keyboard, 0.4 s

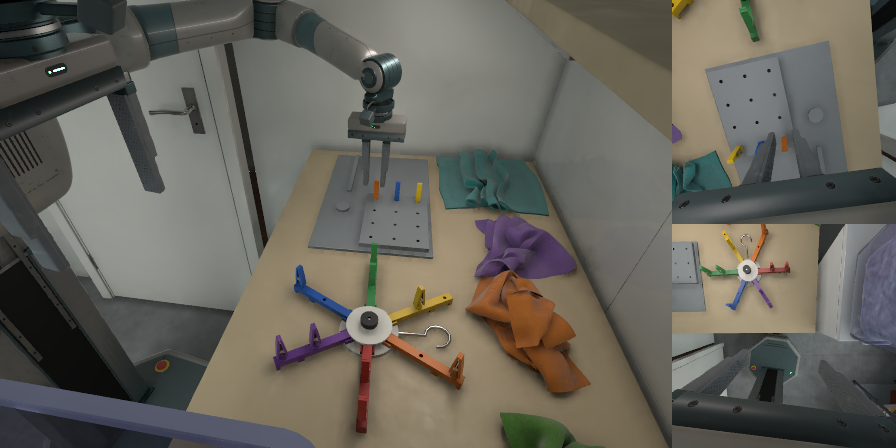R -252 234 323, 0 100 0, -32 0 -95, 128. L 84 496 808, -1 100 0, -97 -1 23, 30. Base. Camera 592, -2 62 79, 100 3 0

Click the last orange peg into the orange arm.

L> d4 f2 w13 q2
